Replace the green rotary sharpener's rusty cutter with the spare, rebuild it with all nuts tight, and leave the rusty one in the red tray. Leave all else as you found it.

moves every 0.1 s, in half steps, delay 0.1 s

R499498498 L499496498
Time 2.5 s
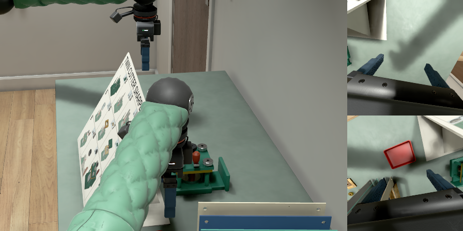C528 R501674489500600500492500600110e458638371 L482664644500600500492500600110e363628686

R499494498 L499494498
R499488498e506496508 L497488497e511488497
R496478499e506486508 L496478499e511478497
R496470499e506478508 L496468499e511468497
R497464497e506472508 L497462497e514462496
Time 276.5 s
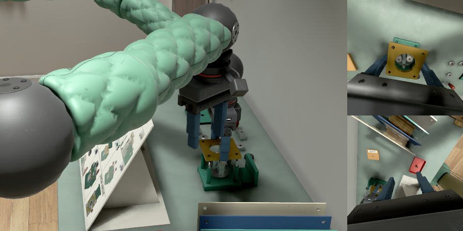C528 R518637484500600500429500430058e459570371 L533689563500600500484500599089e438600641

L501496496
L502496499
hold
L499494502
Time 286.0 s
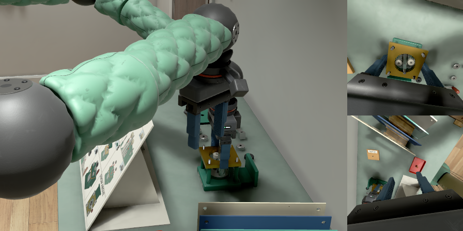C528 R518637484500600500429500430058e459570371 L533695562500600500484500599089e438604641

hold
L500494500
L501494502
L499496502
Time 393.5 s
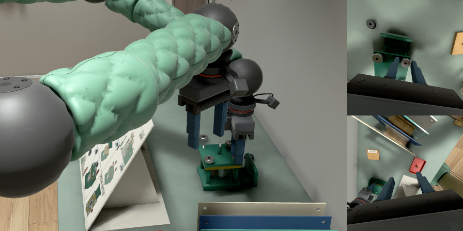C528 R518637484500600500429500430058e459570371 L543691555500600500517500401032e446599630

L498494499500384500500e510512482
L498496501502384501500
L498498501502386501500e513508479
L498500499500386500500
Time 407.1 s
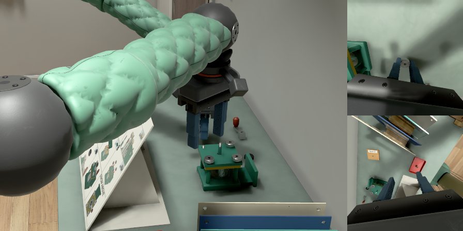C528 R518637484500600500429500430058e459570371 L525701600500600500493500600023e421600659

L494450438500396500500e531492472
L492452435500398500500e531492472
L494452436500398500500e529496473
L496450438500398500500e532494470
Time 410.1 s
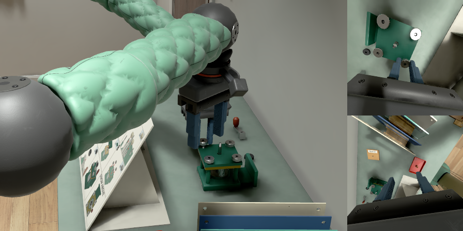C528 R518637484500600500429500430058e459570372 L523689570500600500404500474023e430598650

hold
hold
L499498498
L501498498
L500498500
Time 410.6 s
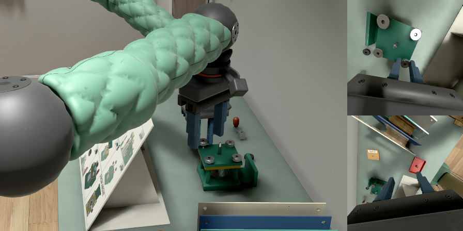C528 R518637484500600500429500430058e459570371 L523689570500600500404500474023e430598650

L498498501
L496498501
L494498500
L494498498
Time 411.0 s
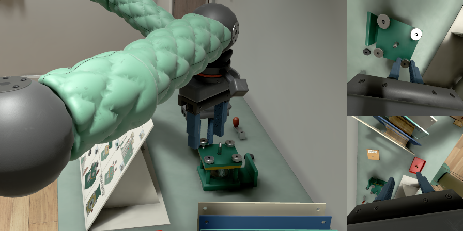C528 R518637484500600500429500430058e459570372 L523689570500600500404500474023e430598650

L495498496
L497498495
L500498494
L501498496
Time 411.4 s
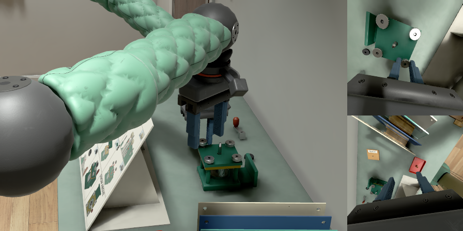C528 R518637484500600500429500430058e459570372 L522689570500600500404500474023e430598650

L502498499
hold
L499498502
hold
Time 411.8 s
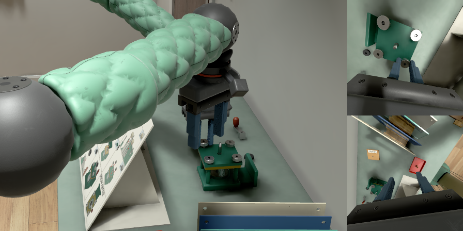C528 R518637484500600500429500430058e459570372 L523689570500600500404500474023e431598650

L496498501
hold
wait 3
L496500501
L496504501
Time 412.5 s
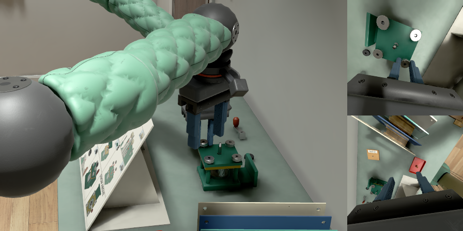C528 R518637484500600500429500430058e459570371 L523689569500600500404500474023e430599650

L496506501
L496504501
L496496499500500500500
L496496501
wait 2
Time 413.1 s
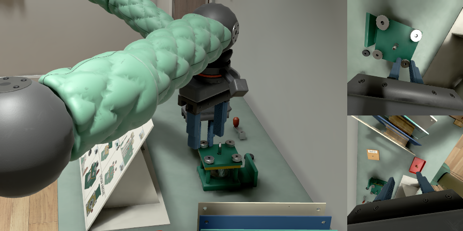C528 R518637484500600500429500430058e459570371 L523690569500600500404500474023e430599650

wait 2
L496496501500544500504
L496498501500590500500e510506488
L495498503502614501500
L496498501502616501500e515502484
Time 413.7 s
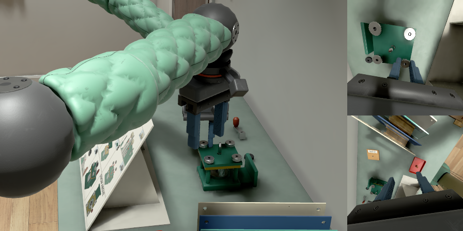C528 R518637484500600500429500430058e459570371 L523690569500600500400500503023e430599650

L496498501502618501500
L498498501500614500500e515502484
L498498501500616500500
L498498501502616501500
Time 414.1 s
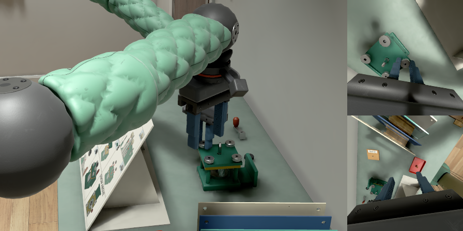C528 R518637484500600500429500430058e459570372 L523690570500600500426500568023e430598650

L498498501502618501500e513506485
L498498501502614501500
L498498501500614500500e515500484
L498498501500614500500
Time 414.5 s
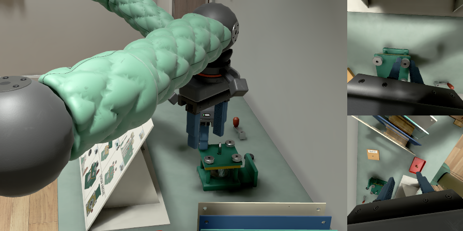C528 R518637484500600500429500430058e459570372 L523690570500600500510500600023e431597650

L498498501502616501500e513504485
L498498499502614501500e513502485
L496498499500614500500
L496498499500616500500e510504488
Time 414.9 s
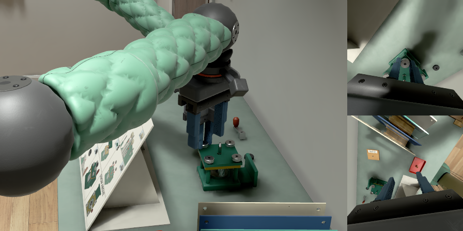C528 R518637484500600500429500430058e459570372 L523690570500600500572500569023e431596650

L496498499500616500500
L496498499500614500500e515502484
L496498499501614498500
L496498499501616498500
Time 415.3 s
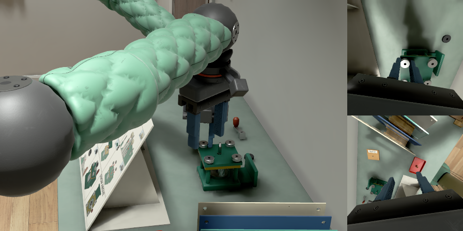C528 R518637484500600500429500430058e459570371 L523690570500600500599500485023e431595649

L496498499500616500500e513508485
L494498498500614500500
L494498498500616500500e513504485
L494498498502612501510
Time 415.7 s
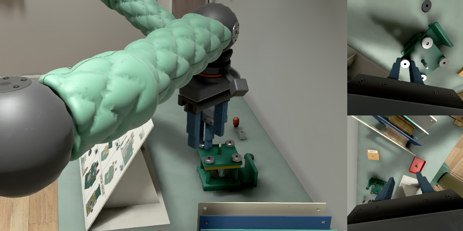C528 R518637484500600500429500430058e459570371 L523690570500600500556500417023e431595649

L494498500502580501508
L494496500499536502500
L498494499
L501496498500496500500
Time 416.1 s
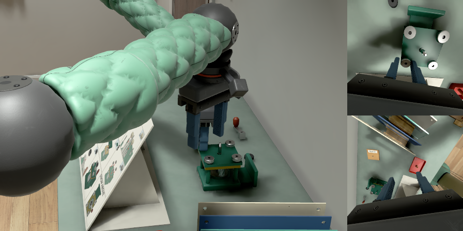C528 R518637484500600500429500430058e459570372 L522691570500600500504500400031e431595650

L499498498500462500500e515502484
L499496498500420500500
L499494498500392500500
L498494499500386500500e510512488
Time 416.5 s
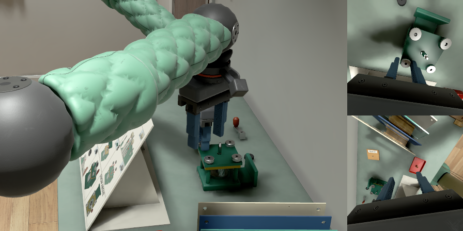C528 R518637484500600500429500430058e459571372 L523691570500600500530500405031e431594649

L496498499500386500500
L498496499502386501500e513508485
L498498499502384501500
L499496498500384500500e513512485
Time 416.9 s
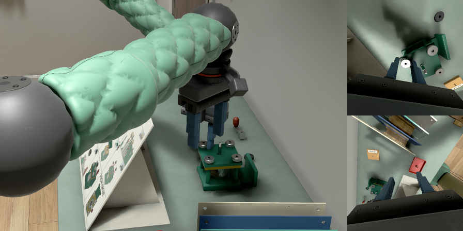C528 R518637484500600500429500430058e459570371 L523690570500600500585500447031e431595649

L497498497500386500500
L498496499500388500500e510508488
L498498499500384500500
L498496499500384500500
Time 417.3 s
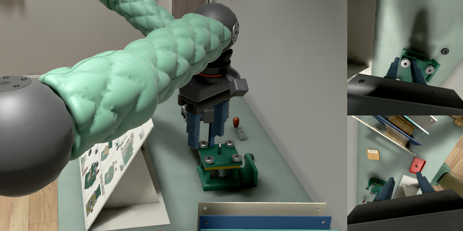C528 R518637484500600500429500430058e459570372 L523690570500600500594500535031e431596650

L496496499500384500500e513514485
L496498499500386500500
L498496499500388500500e513512485
L498498499500386500500
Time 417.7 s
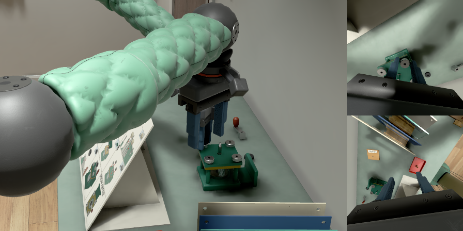C528 R518637484500600500429500430058e459570372 L523690570500600500538500593031e431596650

L500494500500384500500e510510488
L498498499500386500500
L498496499500384500500e510510488
L497496497500386500500
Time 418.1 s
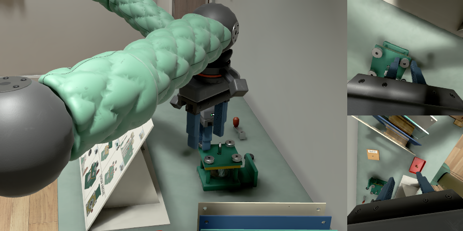C528 R518637484500600500429500430058e459570372 L523690570500600500458500591031e431598650

L499496498500386500500
L498498499500384500500e513514485
L498498499500386500500
L498496499500384500488e510508488
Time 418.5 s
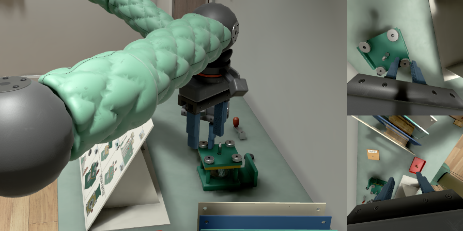C528 R518637484500600500429500430058e459570372 L523691570500600500406500533031e430599650

L496498499500414500500
L498496499500460500500
hold
hold
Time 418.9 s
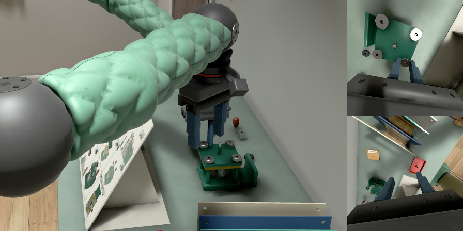C528 R518637484500600500429500430058e459570372 L523690570500600500403500474024e430599650

L497498497502528501494
L497498497502572501500
L497498497500604500500e513506485
L497498497498614499500
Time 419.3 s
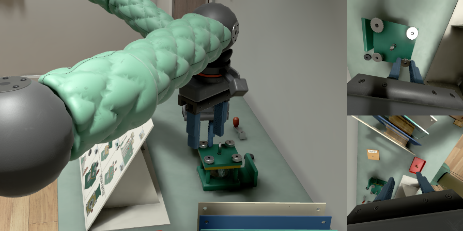C528 R518637484500600500429500430058e459570372 L523690570500600500401500487023e430599650

L496498499500618500500e512498487
L494498498500614500500
L494498498500616500500
L494498498500616500500e513506485
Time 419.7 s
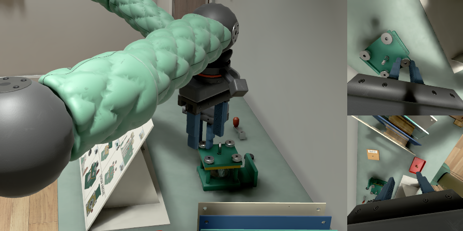C528 R518637484500600500429500430058e459570371 L523690570500600500421500562023e431598650

L494498498502616501500
L494498498502618501500e515498484
L494498500501614502500
L494498500501614502500
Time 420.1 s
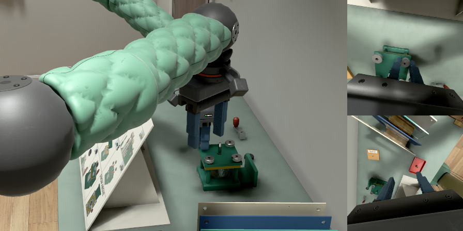C528 R518637484500600500429500430058e459570371 L523690570501600500502500600023e431597650

L494498500501616502500e513504485
L494498500502618501500
L496498501502616501500e513502485
L495498503502618501500
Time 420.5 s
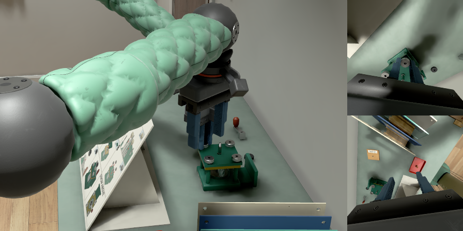C528 R518637484500600500429500430058e459570371 L523690569500600500566500575023e431596650

L495498503502618501500e513506485
L495498503502618501500
L495498503502616501500e515502484
L496498501502616501500
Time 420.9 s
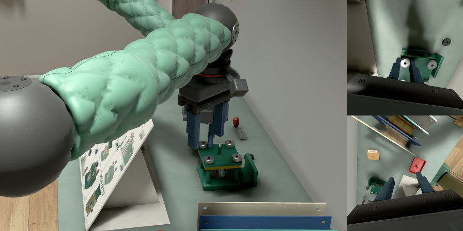C528 R518637484500600500429500430058e459570371 L523691569500600500600500493023e431596650

L498498501502616501500e513506485
L498498501500616500500e513506485
L498498501500616500500
L498498501500616500500e515504484
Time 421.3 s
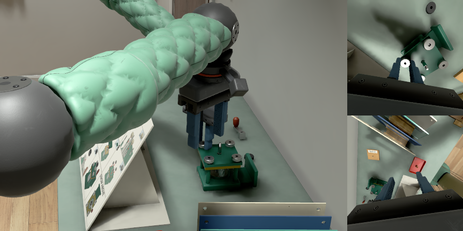C528 R518636484500600500429500430058e459570372 L523691570500600500563500423023e431595649

L498498501500596500510
L498496501500554500508
hold
hold
